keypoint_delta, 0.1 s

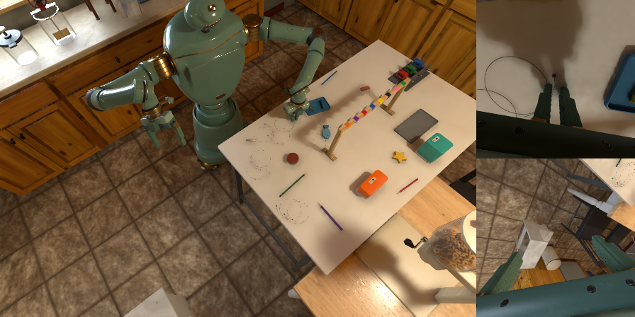R -308 842 521, 23 87 -43, 93 -33 -17, 110. L 218 1141 829, 0 100 0, 95 0 30, 13. Base. Camera 1153, -5 88 47, 100 6 0

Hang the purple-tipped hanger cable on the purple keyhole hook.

R500500499 L500503499496501500504501503 B500500500
